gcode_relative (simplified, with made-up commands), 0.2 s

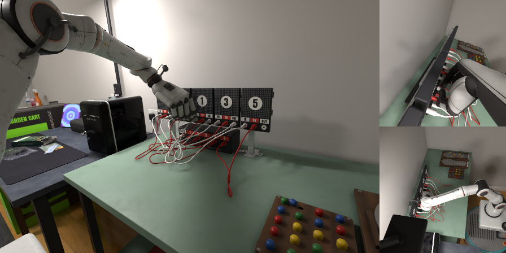R 740 95 902, 33 2 -94, -3 -100 -3, 0, tips 25 54 155, 26 79 157, 9 64 89, -14 61 80, -31 59 72. Base. Camera 131 -386 1097, 77 58 -28, 59 -81 -6

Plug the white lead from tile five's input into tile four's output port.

G91 G1 X1.3 Y0.0 Z0.3 A0.0 B0.0 C0.0 S0.2
